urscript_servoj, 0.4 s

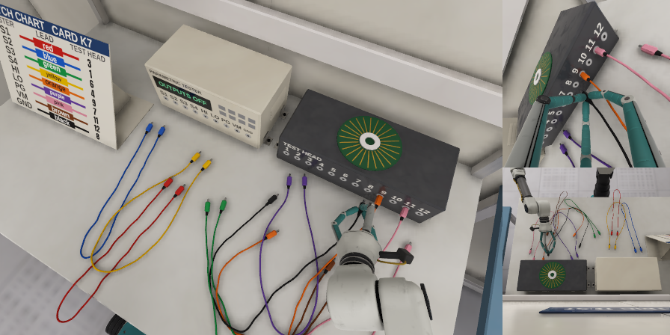R joints 117 79 -117 102 -119 36 39, 702 -422 58, 80 1 -60, -60 -1 -80, 7, tips 0 -6 198, 10 5 199, -10 5 199. Torso joints 265. Base. Camera 386 -288 724, 40 21 -89, 47 -88 0
servoj([2.0482, 1.3745, -2.0457, 1.7859, -2.0731, 0.6257, 0.6833])
rq_move(245)
set_thumb([0.000, -0.006, 0.198])
set_index([0.010, 0.005, 0.199])
set_middle([-0.010, 0.005, 0.199])
set_torso([0.265])
set_base([0.000, 0.000, 0.0000])

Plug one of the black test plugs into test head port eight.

servoj([2.0925, 1.2951, -2.1129, 1.7004, -2.0387, 0.5816, 0.6890])
rq_move(255)
set_thumb([0.000, -0.003, 0.196])
set_index([-0.007, 0.000, 0.192])
set_middle([0.007, 0.000, 0.192])
set_torso([0.262])
set_base([0.000, 0.000, -0.0003])
